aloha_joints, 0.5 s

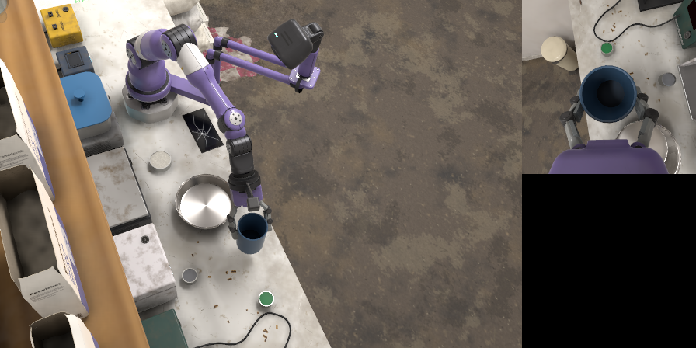R joints -59 37 79 13 27 -167, 307 413 122, 47 39 -79, 60 -80 -3, 65. Camera 792 505 1225, -49 -10 -86, -36 93 10
[-1.038, 0.653, 1.379, 0.233, 0.475, -2.916, 0.79]

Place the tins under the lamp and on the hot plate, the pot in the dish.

[-0.986, 0.208, 2.049, 0.174, 0.252, -2.908, 0.67]
